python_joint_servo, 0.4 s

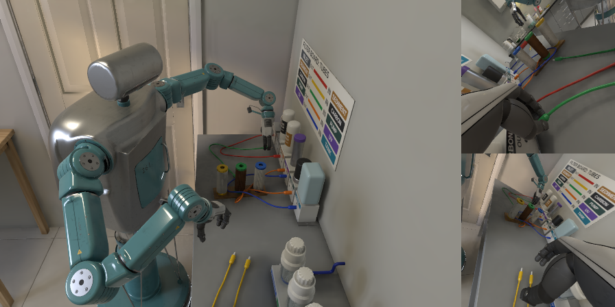R joints 51 50 -28 122 84 -87 -11, 421 -192 185, 0 -1 -100, 42 91 -1, 58, tips 15 10 124, 21 83 125, 4 83 125. L joints 98 71 -117 65 144 -63 -100, 466 487 53, 7 2 -100, -31 95 -1, 8, tips 15 -35 124, 20 -58 125, 4 -58 125. Torso joints 314. Base. Camera 625 -810 928, -20 79 -58, 96 27 3
right.servo_j([0.896, 0.873, -0.494, 2.131, 1.459, -1.520, -0.188])
right.gripper.move(0.058)
right.move_thumb(0.015, 0.010, 0.124)
right.move_index(0.021, 0.083, 0.125)
right.move_middle(0.004, 0.083, 0.125)
left.servo_j([1.718, 1.246, -2.050, 1.131, 2.505, -1.105, -1.752])
left.gripper.move(0.008)
left.move_thumb(0.015, -0.035, 0.124)
left.move_index(0.020, -0.058, 0.125)
left.move_middle(0.004, -0.058, 0.125)
torso.move(0.314)
base.move(0.000, 0.000, 0.000)

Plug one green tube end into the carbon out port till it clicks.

left.servo_j([1.644, 1.168, -1.989, 0.994, 2.532, -1.146, -1.790])
left.gripper.move(0.000)
left.move_thumb(0.018, -0.071, 0.106)
left.move_index(0.020, -0.033, 0.112)
left.move_middle(0.005, -0.043, 0.117)
